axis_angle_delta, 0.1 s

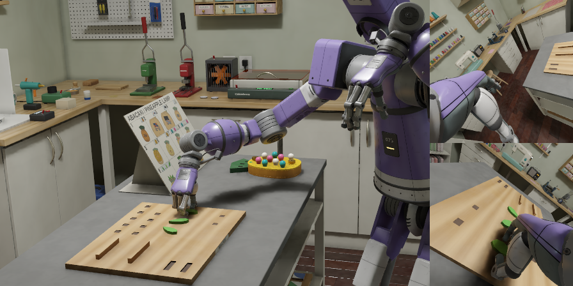R 487 -380 871, 0 0 -100, 83 56 0, 19, tips 17 23 106, 17 70 107, 6 44 74, -10 40 66. L 426 234 1252, 0 0 -100, -100 0 0, 96, tips 15 12 123, 21 -106 124, 4 -106 125, -13 -107 122. Base. Camera 1466 1119 1569, -57 -78 -26, -80 60 -4

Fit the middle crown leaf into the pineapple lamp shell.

right position: 0.0 0.0 0.0; rotation: -0.81 0.45 -0.38 0.1; gripper: 1.2; thumb: 0.0 0.5 0.0; index: 0.0 -0.5 0.0; middle: 0.0 0.0 0.0; ring: 0.0 -0.1 0.0
left position: 0.0 0.0 0.0
base: 0.0 0.0 0.0
